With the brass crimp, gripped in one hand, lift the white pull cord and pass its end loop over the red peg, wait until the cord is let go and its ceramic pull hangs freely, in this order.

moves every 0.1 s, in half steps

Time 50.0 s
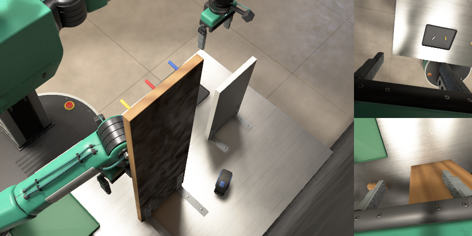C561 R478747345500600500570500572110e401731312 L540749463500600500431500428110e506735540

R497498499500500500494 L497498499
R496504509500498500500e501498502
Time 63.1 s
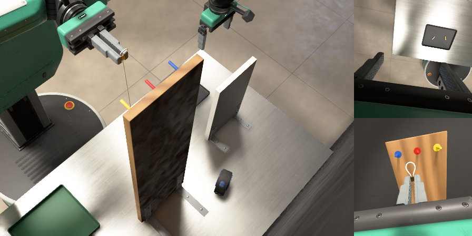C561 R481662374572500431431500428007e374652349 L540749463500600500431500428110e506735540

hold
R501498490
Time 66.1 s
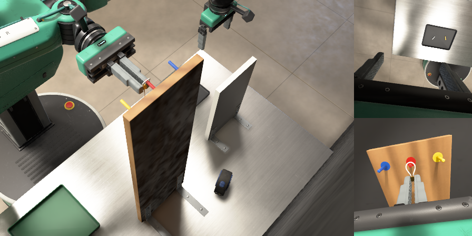C561 R492661357572500431431500428007e376657342 L540749463500600500431500428110e506735540

R503498493
R503498493
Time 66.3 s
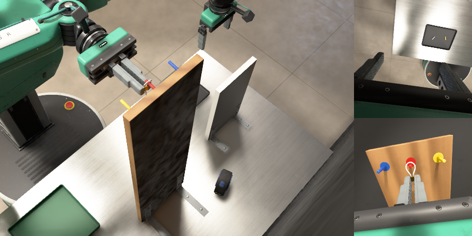C561 R493661356572500431431500428007e376658342 L540749463500600500431500428110e506735540

R505498492
R505500492
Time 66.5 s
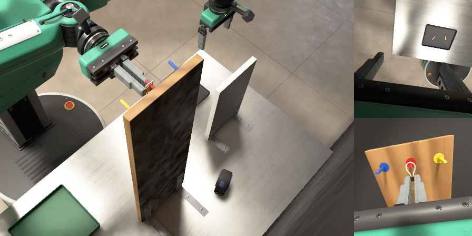C561 R494661355572500431431500428007e377658341 L540749463500600500431500428110e506735540

R505502492
R505502492
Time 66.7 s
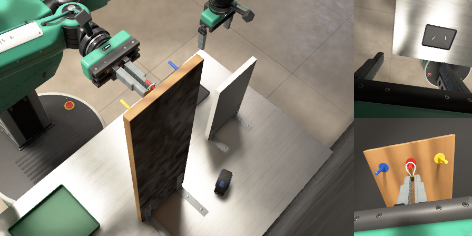C561 R495661354572500431431500428007e377658341 L540749463500600500431500428110e506735540

R503502493
hold
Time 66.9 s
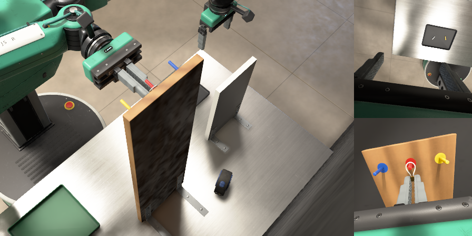C561 R496661353572500431431500428007e378659341 L540749463500600500431500428110e506735540

R497500499
hold
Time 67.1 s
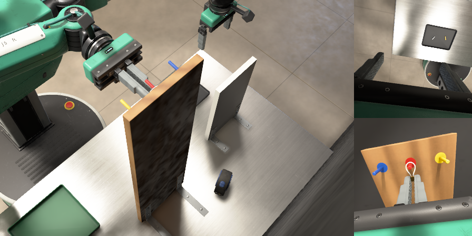C561 R496662353572500431431500428007e378659341 L540749463500600500431500428110e506735540

hold
hold
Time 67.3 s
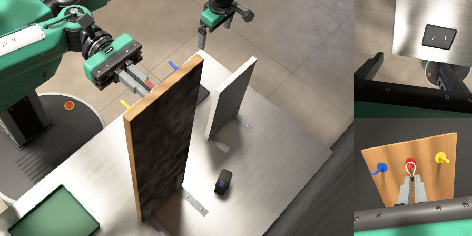C561 R496662353572500431431500428007e378659341 L540749463500600500431500428110e506735540

hold
hold
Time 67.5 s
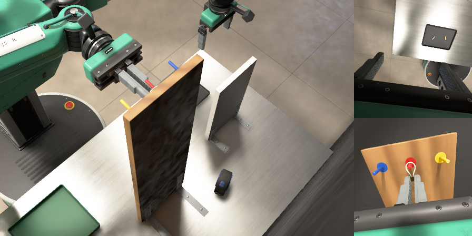C561 R496662353572500431431500428007e378659341 L540749463500600500431500428110e506735540

hold
R496498500500500500523
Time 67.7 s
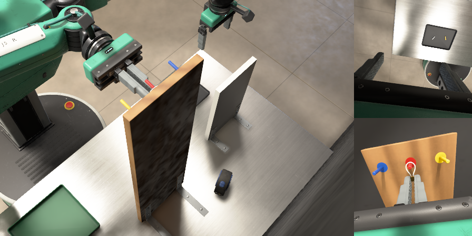C561 R496662353572500431431500428007e378659341 L540749463500600500431500428110e506735540

Re500498504
hold
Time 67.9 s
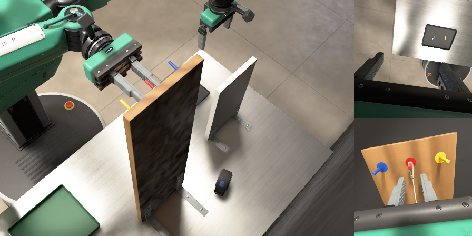C561 R496662353572500431431500428030e378659341 L540749463500600500431500428110e506735540

hold
R494498502500500500506
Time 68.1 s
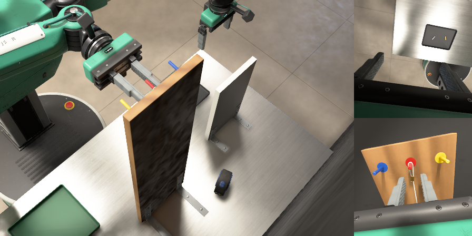C561 R496662354572500431431500428030e378658341 L540749463500600500431500428110e506735540

R484498512
R469498527502500499514
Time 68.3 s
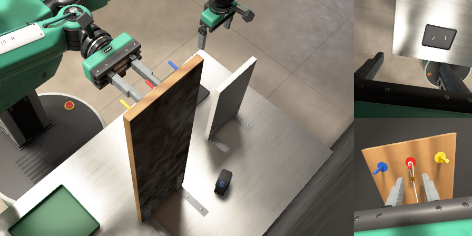C561 R495662354572500431431499428036e377658341 L540749463500600500431500428110e506735540

R450498544
R435496558500500500514
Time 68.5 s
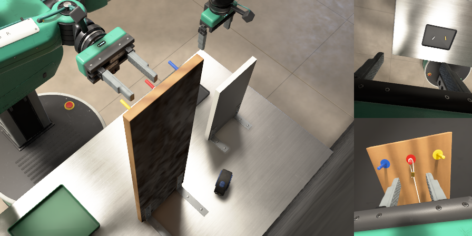C561 R490662359572500431431500428050e375657342 L540749463500600500431500428110e506735540

R429496564e473474524
R433498559500500500506e476476525
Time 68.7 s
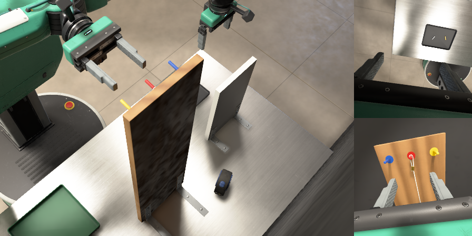C561 R483661366572500431431500428064e372654344 L540749463500600500431500428110e506735540

R450500544e484484520
R468500528
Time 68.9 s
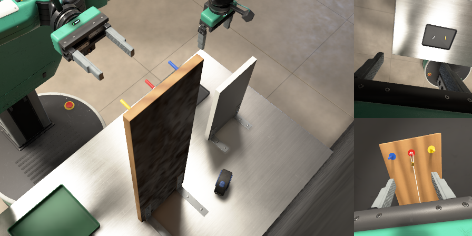C561 R478661370573500431431500427070e369652346 L540749463500600500431500428110e506735540

R484498512
hold
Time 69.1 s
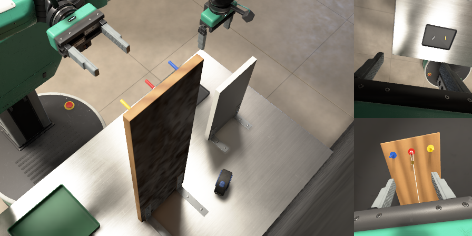C561 R476662372573500431431500427070e369651347 L540749463500600500431500428110e506735539

hold
hold
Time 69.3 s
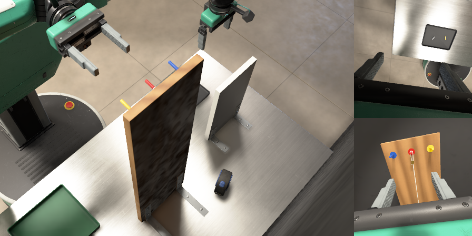C561 R476661372572500431431500428070e369651347 L540749463500600500431500428110e506735539

hold
hold
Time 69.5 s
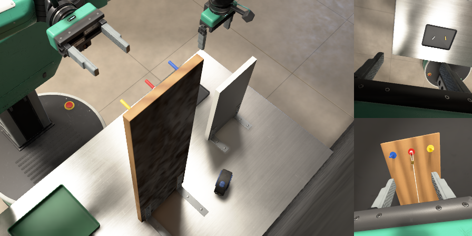C561 R476661372572500431431500428070e369651347 L540749463500600500431500428110e506735539

hold
hold
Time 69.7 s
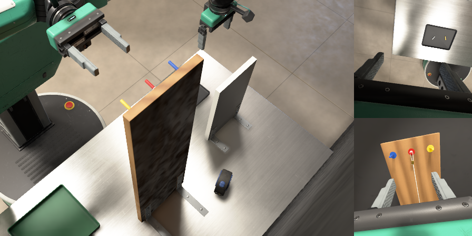C561 R476661372572500431431500428070e369651347 L540749463500600500431500428110e506735539

hold
hold
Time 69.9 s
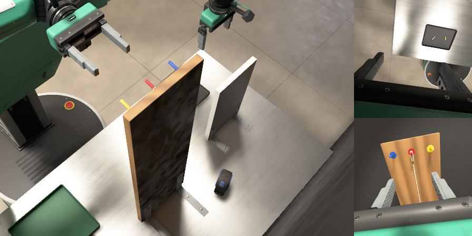C561 R476661372572500431431500428070e369651347 L540749463500600500431500428110e506735539

hold
hold
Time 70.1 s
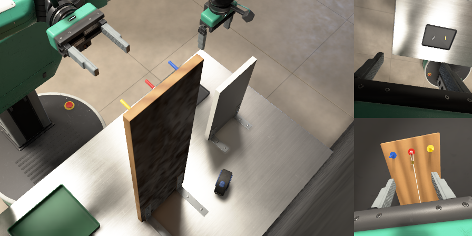C561 R476661372572500431431500428070e369651347 L540749463500600500431500428110e506735539

hold
hold
